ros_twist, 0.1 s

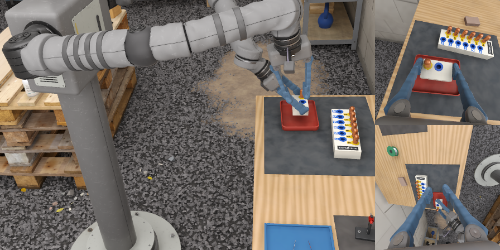R 760 -141 266, 17 13 -98, -94 -28 -20, 28. L 759 134 64, 70 11 -71, 15 -99 0, 79. Camera 823 -1172 925, -28 76 -59, 96 28 -9

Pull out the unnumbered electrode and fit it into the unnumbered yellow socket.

right_twist: {linear: {x: 0.000, y: 0.000, z: 0.000}, angular: {x: 0.00, y: 0.00, z: 0.00}}
right_gripper: {position: 0.028}
left_twist: {linear: {x: -0.007, y: 0.000, z: -0.060}, angular: {x: 0.00, y: 0.00, z: 0.00}}
left_gripper: {position: 0.069}
